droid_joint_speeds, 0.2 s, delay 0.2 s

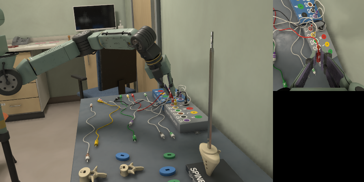R joints -22 109 90 81 -80 -91 53, 873 -143 912, 43 22 -87, 86 -40 32, 11. Torso joints 566. Base. Camera 608 -1082 1221, 13 94 -30, 99 -16 -6

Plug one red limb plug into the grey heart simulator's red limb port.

[-0.01, 0.03, 0.30, 0.10, 0.49, 0.28, 0.14, 1.00, 0.001, 0.000, 0.000, 0.00]
